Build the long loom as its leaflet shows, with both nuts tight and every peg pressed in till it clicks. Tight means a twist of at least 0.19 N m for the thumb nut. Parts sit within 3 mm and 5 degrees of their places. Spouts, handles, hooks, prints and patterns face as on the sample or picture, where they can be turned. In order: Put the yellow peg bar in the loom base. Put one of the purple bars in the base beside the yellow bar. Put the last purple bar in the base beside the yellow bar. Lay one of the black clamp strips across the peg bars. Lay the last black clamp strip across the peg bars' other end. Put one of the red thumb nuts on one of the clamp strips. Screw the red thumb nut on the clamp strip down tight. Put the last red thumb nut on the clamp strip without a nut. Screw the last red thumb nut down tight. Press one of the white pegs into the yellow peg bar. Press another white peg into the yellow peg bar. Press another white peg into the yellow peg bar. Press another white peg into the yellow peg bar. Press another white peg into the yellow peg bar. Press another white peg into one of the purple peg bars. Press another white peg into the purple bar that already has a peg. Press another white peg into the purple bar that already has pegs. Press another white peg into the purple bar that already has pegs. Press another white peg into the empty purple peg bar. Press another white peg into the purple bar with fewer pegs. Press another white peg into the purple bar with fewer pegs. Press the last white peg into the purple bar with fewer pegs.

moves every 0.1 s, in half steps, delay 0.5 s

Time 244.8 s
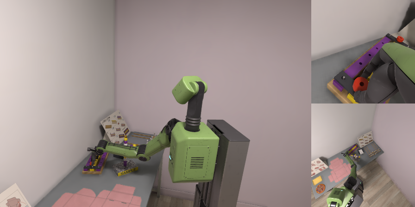C516 R394704555475596491465499594012t514529624i515567625m506545563r490543556e490661525

R502502501
R503508502
R506510502t502511497
hold
R500504500
R500512500500498500500
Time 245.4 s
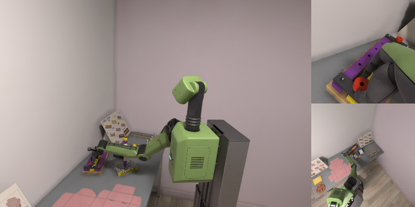C516 R394704555474596492465499594012t514529624i515567625m506545563r490543556e490660526

R501512498
R501510498
hold
hold
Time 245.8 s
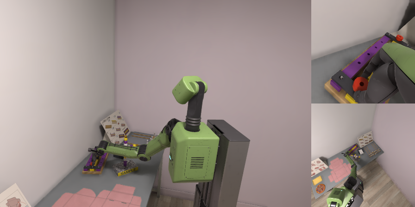C516 R395705556474596492465499594012t515529624i515567625m506545563r490543556e491661526

hold
R503500500500502500500
R504492501499502504500
R504492501500502510500
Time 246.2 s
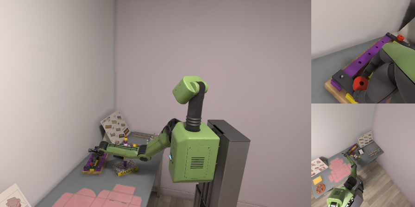C516 R395706556474596491465499593012t516529624i515567625m506545563r490543556e491661526

R506494499501502513500
R504496498500502510500
Rt500510498i502488497
R498500499500500500500
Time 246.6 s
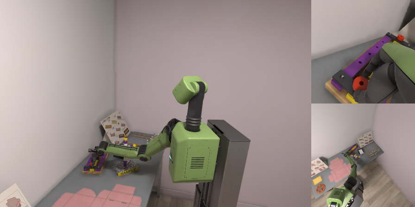C516 R395706556473596491465499594012t516529624i515567625m506545563r490543556e491661526

hold
hold
R500500500501498496500
R500500500502498491500
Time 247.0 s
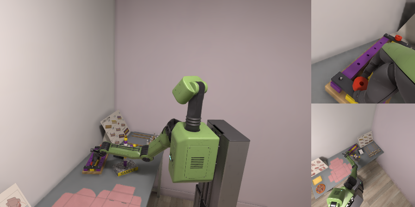C516 R396705556466594492467496594012t516529624i515567625m506545563r490543556e495663527

R497500500502496491500
R496502499503496492500
R500510500501496496500
R500514500
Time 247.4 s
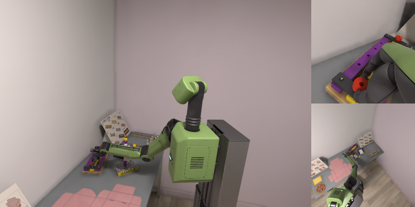C516 R396705556466594492467496594012t515528625i516567625m506545563r490543556e495662527

R500510500500498500500
hold
R500500500
hold
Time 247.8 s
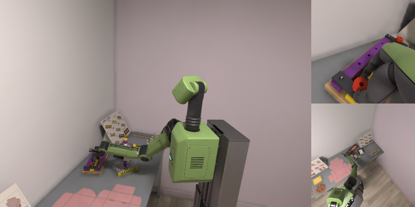C516 R395705556472596492464497593012t515528625i516566625m506545563r490543556e492662526

Rt501509498i501492498
R500498500t500503499i500497499
Rt500499500i500501500
R500498500t500498500i500502500
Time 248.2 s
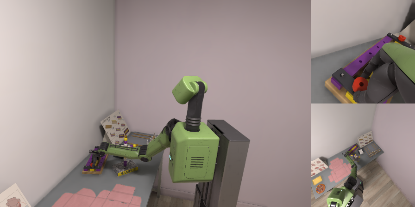C516 R395707556473596492463497593012t515528625i516566625m506545563r490543556e492662526

Rt500497500i500503500
R500498500501496496500t500496500i500504500
R498498499504492491500t500494500i500505500m500499505r500498504
R496498499509484484500i500502500m500500506r500497506
R496498499511476478500t500497500m500500506r500498508
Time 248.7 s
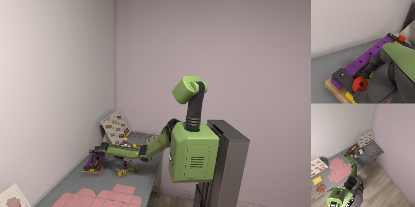C516 R395707556473596492463497593014t515527625i516567625m506545563r490543556e492662526

R494498498511474476500i499500500m500500506
R494498498509476477500m500499505r500500504
R496496499507480483500m500499504
R497498500506486489500r500500502
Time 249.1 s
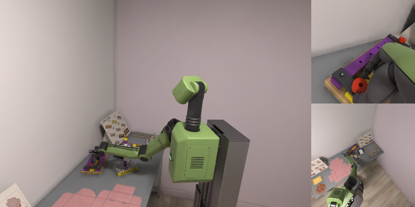C516 R395707556476597493460497592020t515523625i516572625m506545564r490542556e491661526

R500500500502494494500
R500498500
hold
R500500500500500500500
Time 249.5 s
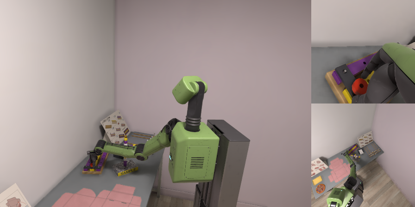C516 R395707556494600498443498582023t515520625i515573625m506544572r490540564e486658524

Rt500506499i500497500
Ri500496500
Rt500506500i500496500
Rt500499500i500496500
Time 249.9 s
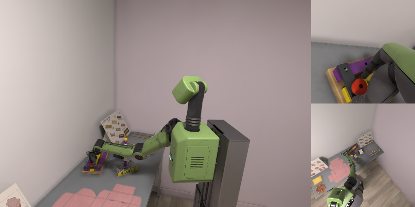C516 R395706556499600500438500579023t515520625i515573625m506543574r490540566e484657523

Ri500496500
Ri500496500
Ri500495500
Rt500502500i500498500
Rt501507499i501495498m500500499r500500498
Rt501505499m500500497r500500497
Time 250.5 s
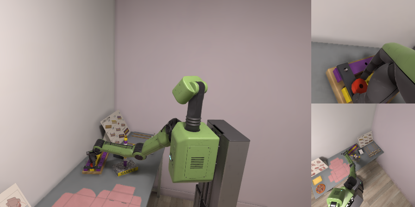C516 R395706556499600500438500579017t514524624i515568625m506543574r490540566e484657523

Rt501506499i501495499
Rm500500497r500500497
Rm500500497r500500497
Ri500494499m500500497
Rm500500497r500501498
Rr500501498
Rt500506499m500501498
Ri501494498r500501498
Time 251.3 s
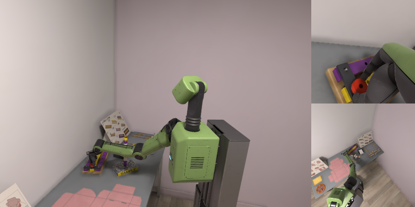C516 R395707556499600500438500579015t515525624i515566625m507544571r490540563e484657523

hold
Ri501493498m500500499
Rt500507499
Rm500500499
Rm500500499r500500499
